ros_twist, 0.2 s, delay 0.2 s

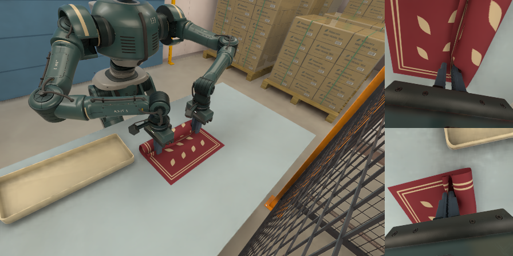R 475 -162 25, -1 0 -100, -100 0 1, 2. L 472 37 24, -1 0 -100, -100 -1 1, 12. Base. Camera 861 -456 570, -48 58 -65, 68 72 14

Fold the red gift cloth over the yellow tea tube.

right_twist: {linear: {x: 0.000, y: 0.000, z: 0.000}, angular: {x: 0.00, y: 0.00, z: 0.00}}
right_gripper: {position: 0.014}
left_twist: {linear: {x: 0.000, y: 0.000, z: 0.000}, angular: {x: 0.00, y: 0.00, z: 0.00}}
left_gripper: {position: 0.016}
cmd_vel: {linear: {x: 0.000, y: 0.000}, angular: {z: 0.00}}
